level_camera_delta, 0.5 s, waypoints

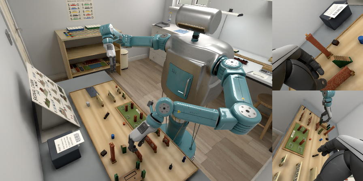R -132 447 864, 0 100 0, 22 0 -97, 96, tips 15 -12 123, 21 106 124, 4 106 125. L 29 583 388, 0 100 0, 84 0 54, 9, tips 15 -36 123, 21 -59 124, 4 -61 125. Base. Camera 680, 2 59 81, 100 -4 0

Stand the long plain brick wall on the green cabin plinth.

R500500500500499500500 L497509506500500500506t500504501i500497501m500499501
